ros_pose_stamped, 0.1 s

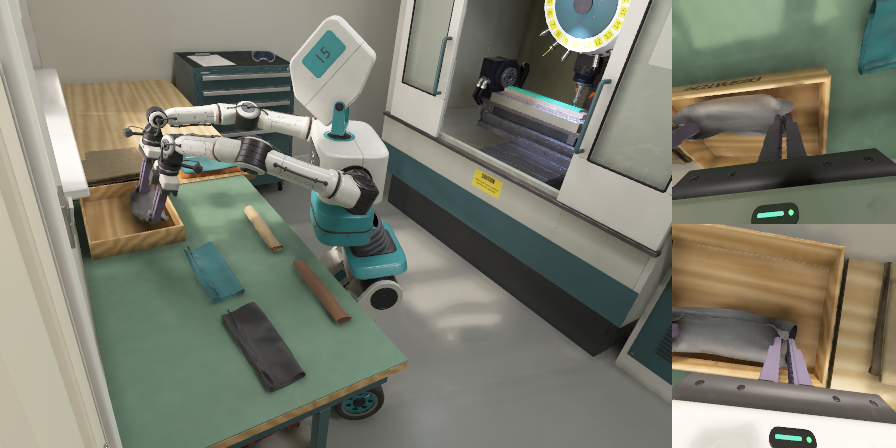R 718 -171 70, 27 10 -96, 34 -94 -1, 12. L 647 20 69, 32 -3 -95, -32 94 -14, 8. Base. Camera 363 1351 837, -19 -84 -51, -98 17 8
right_pose: {position: {x: 0.7177, y: -0.1713, z: 0.0697}, orientation: {x: -0.974, y: -0.173, z: -0.144, w: 0.028}}
right_gripper: {position: 0.0121}
left_pose: {position: {x: 0.6467, y: 0.0200, z: 0.0687}, orientation: {x: -0.170, y: 0.972, z: -0.044, w: 0.157}}
left_gripper: {position: 0.0077}
base: {forward: 0.0000, left: 0.0000, turn_left: 0.000}

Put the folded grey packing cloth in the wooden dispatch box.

right_pose: {position: {x: 0.7182, y: -0.1710, z: 0.0548}, orientation: {x: -0.975, y: -0.170, z: -0.140, w: 0.026}}
right_gripper: {position: 0.0068}
left_pose: {position: {x: 0.6470, y: 0.0205, z: 0.0539}, orientation: {x: -0.171, y: 0.973, z: -0.045, w: 0.151}}
left_gripper: {position: 0.0055}
base: {forward: 0.0001, left: 0.0000, turn_left: 0.000}
